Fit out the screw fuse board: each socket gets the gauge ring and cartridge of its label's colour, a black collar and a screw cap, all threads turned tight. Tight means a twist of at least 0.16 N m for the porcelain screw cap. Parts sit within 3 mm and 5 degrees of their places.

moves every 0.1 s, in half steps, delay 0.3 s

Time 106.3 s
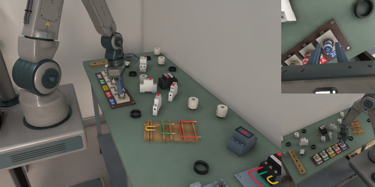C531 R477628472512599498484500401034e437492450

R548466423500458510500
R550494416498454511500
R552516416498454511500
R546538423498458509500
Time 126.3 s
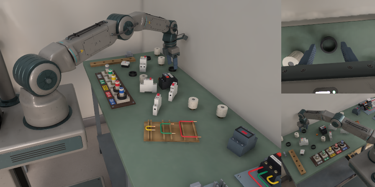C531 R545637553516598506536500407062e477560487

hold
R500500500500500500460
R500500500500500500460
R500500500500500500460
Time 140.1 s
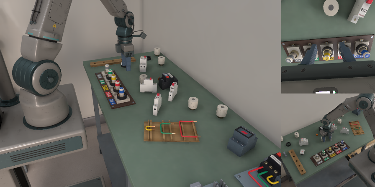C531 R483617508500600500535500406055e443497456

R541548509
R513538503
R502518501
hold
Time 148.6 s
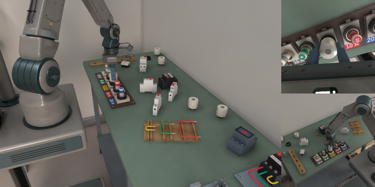C531 R465628504500600500500500400038e432498464

R500506502502624500500
R500506502500614502500
R500506502502574501500
R500506502502532500500
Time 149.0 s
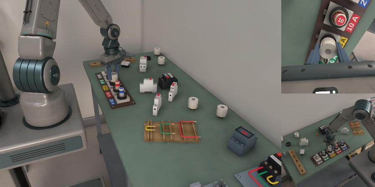C531 R465628504500600500424500435038e425499468

hold
hold
R500500500500500500500
hold
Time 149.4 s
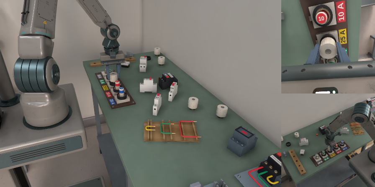C531 R465628504500600500403500474038e420501471

hold
hold
R500500500500500500515
hold
hold
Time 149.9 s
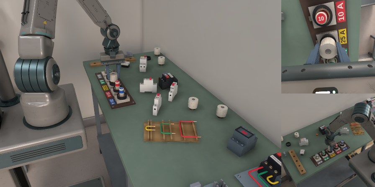C531 R465628504500600499403500474038e420501471

hold
R500500500500496500500
R500500500500462500500
R502500501502418500500
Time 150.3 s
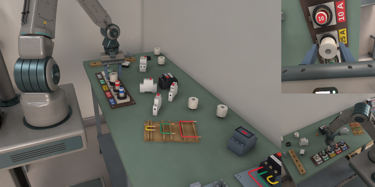C531 R465628504500600499403500474053e420501471

R502500501502392500500
R500500500500384500500
R498500500500382500500
R500498500500382500500
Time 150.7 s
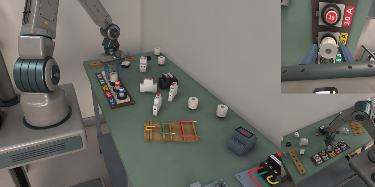C531 R465629505500600500420501440053e423500470

R501500498500382500500
R500500500500382500500
R500500500500384500500
R500500500500384498500
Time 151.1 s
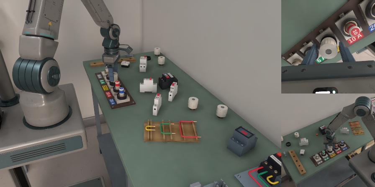C531 R465628505500600500491500400053e430498465

R500500498500384498500
R500500498500382500500
R502500500500382500500
R500500500500382500500
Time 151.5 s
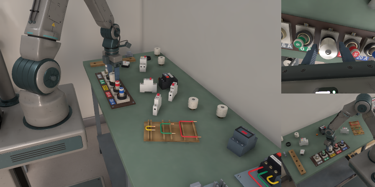C531 R465629505501600500568500426053e437498462

R498500500500384500500
R500500498500384500500
R502500500500384500500
R500500500500382500500
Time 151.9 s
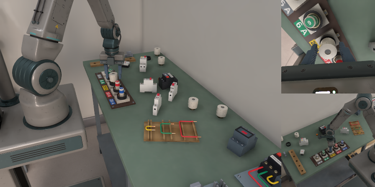C531 R465629505500600500600500501053e444498458

R500500500500382500500e527504485
R500500498500384500500
R500500498500384500500
R500500500500384500500
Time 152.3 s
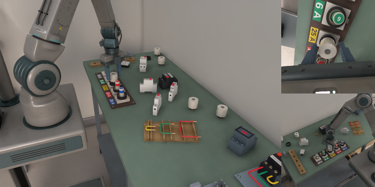C531 R465629505500600500566500575053e451499454

R500500500500410500500
R500500500502446500480
R500500500502476500500
R500500500500492500500
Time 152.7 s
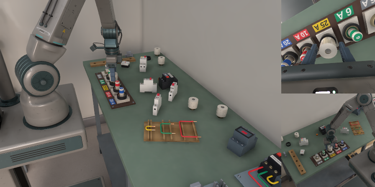C531 R465629504500600500490500600053e457500451

hold
R500500500500504500500
R500500500500538500500
R500502500500580500500
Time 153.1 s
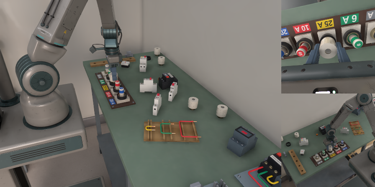C531 R465629505500600500474500596038e459501450

R500502500500606500500
R500502500500614500500
R500502500500614500500
R500502500500614500500
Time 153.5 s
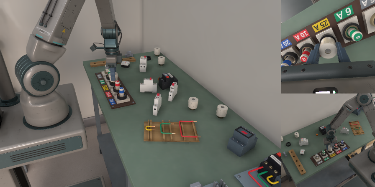C531 R465629504500600500510500599038e457500451

R500502502500614500500
R500502502500616500500
R500502502500616502500
R500502502500614502500
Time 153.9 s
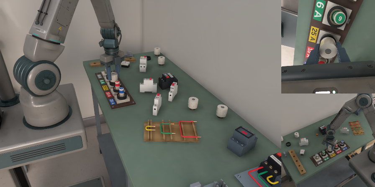C531 R465629504500600500579500561038e450498455

R500502502500614500500
R500502502500614500500
R500502502500614502500
R502502501500614502500
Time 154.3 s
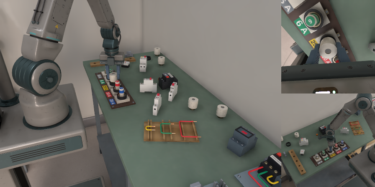C531 R465629504500600500599500484038e444498458

R502502501500614500500
R502502501500614500500e464504521
R502502501502614500500
R502502501500616500500
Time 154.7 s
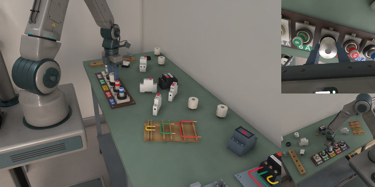C531 R464629504500600499556500417038e438498462

R502502501500616500500
R502502501500614500500
R502502501500614500500
R502502501500612500500
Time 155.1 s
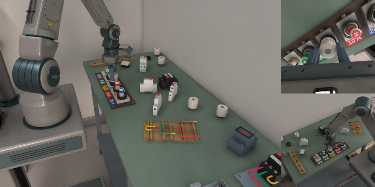C531 R464629504500600500478500403038e431499466

R502502501500598500500
R502502500500578500500
R502502500500548500500
hold
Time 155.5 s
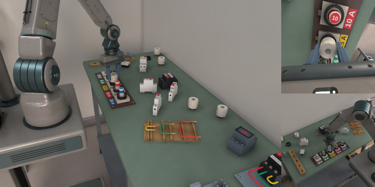C531 R465629504500600500415500448038e424500470

R502502500500506500500
hold
hold
R502502500500502500514
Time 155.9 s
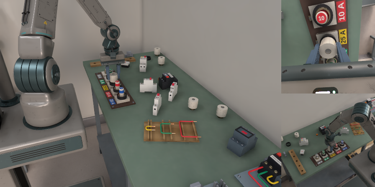C531 R465629504500600500404500473038e421501471

hold
R500500500
R501476498500500500500
R509448494500496500504
R536436479500482500500
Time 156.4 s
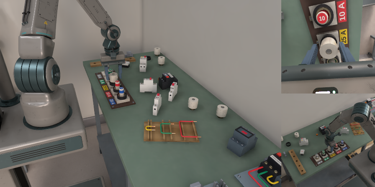C531 R465629504500600500404500473052e421501471

R567444464500464500500
R594466453500452500500
R603486447500446500500
R606498444500444500500
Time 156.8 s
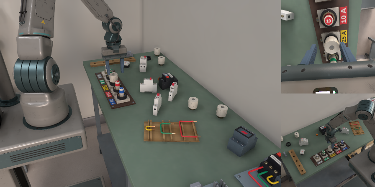C531 R469620502500600500406500465056e421497466

R608500444500444500500
R606500444500444500500
R606500444500442498500
R606500444500442498500
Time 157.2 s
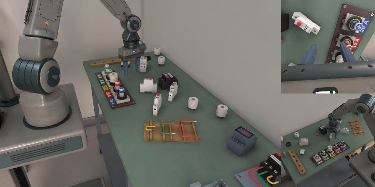C531 R490617491500600500426500433056e433496461

R606500444500444498500
R606500444500444500500e571524485
R604500445500444500500
R605500447501444498500
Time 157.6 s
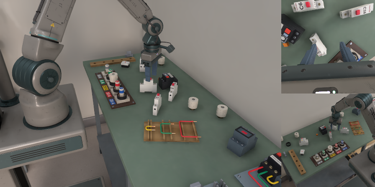C531 R512617479500600500458500409056e448499457

R606500444501442498500
R606500444500442500500
R604502445500444500500
R583510458500456498500
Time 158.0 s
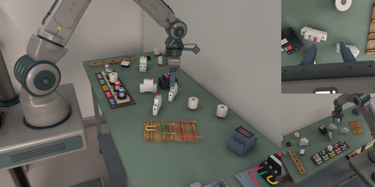C531 R534617468500600500497500400056e463504453

R553520471500472498500
R524518488500486498500
R509508496
hold
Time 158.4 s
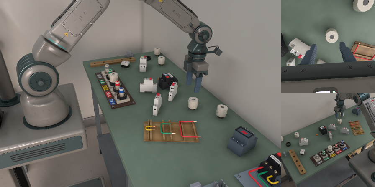C531 R553618458500600500532500405056e477513446

hold
R498514499
R495528495
R494532493
